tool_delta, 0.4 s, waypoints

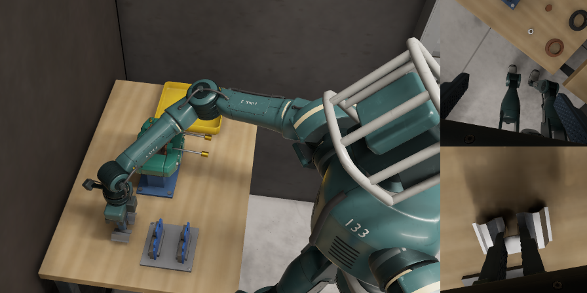R -225 1206 764, 1 100 0, 13 -1 99, 17. L 52 917 291, 0 100 0, -28 0 96, 110. Base. Camera 1243, 3 75 66, 100 -4 0

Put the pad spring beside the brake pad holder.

R500500513500501500510 L500500500 B500500500
